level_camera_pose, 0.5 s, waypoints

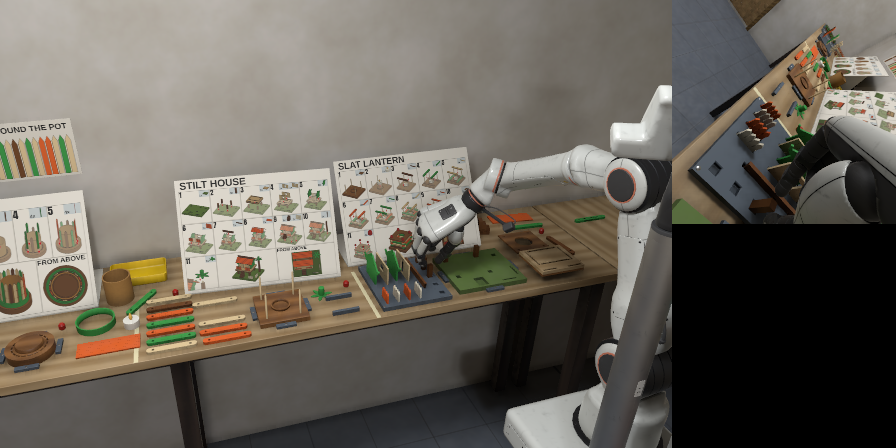R 252 805 1325, -9 94 34, -96 1 -28, 10, tips 21 44 176, 23 89 178, 8 62 105, -14 57 94, -30 55 84. Base. Camera 871, 0 46 89, 100 1 0
R563701581491594534404501472010t500500500i500500500m500500500r500500500l500500500 B500500500

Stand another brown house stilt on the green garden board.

R563703581491594534404500472005t500505500i500495500r500501499l501500499
